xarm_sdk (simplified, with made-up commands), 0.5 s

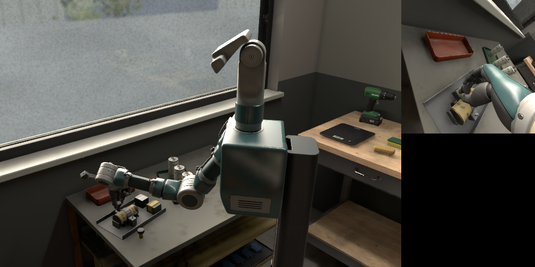R 574 -328 896, 0 -1 -100, -3 -100 1, 22, tips 16 28 125, 24 64 126, 6 65 126, -10 40 66, -22 39 59. Base. Camera 31 973 1800, 14 -91 -39, -99 -16 1
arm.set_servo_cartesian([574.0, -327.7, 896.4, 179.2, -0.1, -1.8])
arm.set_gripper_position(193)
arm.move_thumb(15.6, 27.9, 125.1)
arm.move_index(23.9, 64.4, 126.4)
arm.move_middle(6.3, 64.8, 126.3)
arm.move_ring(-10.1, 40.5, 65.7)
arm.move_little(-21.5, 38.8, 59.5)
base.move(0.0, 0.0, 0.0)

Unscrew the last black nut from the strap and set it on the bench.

arm.set_servo_cartesian([573.8, -327.8, 895.7, 179.8, 0.4, 55.7])
arm.set_gripper_position(47)
arm.move_thumb(16.5, 42.7, 120.0)
arm.move_index(22.7, 55.8, 123.4)
arm.move_middle(6.1, 57.8, 122.6)
arm.move_ring(-10.1, 40.5, 61.3)
arm.move_little(-20.5, 39.4, 56.0)
